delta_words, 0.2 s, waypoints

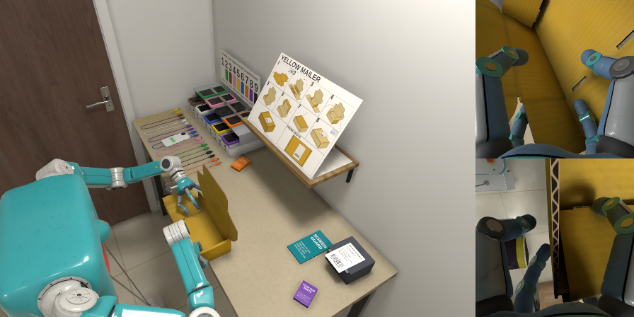R -159 1030 615, 15 98 9, 95 -12 -30, 54, tips 0 -35 122, 58 0 123, 0 32 122, -13 0 123. L -173 1000 868, 55 47 -69, -84 29 -47, 76, tips 0 45 123, 45 0 123, 0 -45 123, -45 0 123. Base. Camera 1900, 0 65 76, 100 0 0

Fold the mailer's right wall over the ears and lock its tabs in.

R right 1 close 12t500505500i488500502m500492499r509500496 L right 1 down 10 near 2 tipnear 1 close 15t500500500i500500500m500504500r480500497 B500500500
